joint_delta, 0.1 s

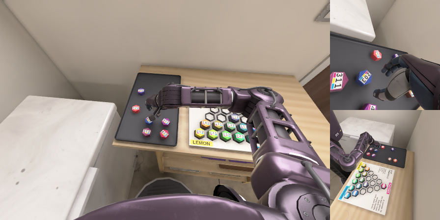R joints 69 33 -84 122 42 -72 56, 441 17 923, 0 0 -100, 82 58 0, 41, tips 13 12 105, 20 66 105, 5 66 105, -8 34 55, -18 33 50. Torso joints 675. Base. Camera 123 -8 1386, 57 -5 -82, -8 -100 0

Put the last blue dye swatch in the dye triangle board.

R515448444491451473607499t500500500i500500500m500500500r500500500l500500500 B500500500
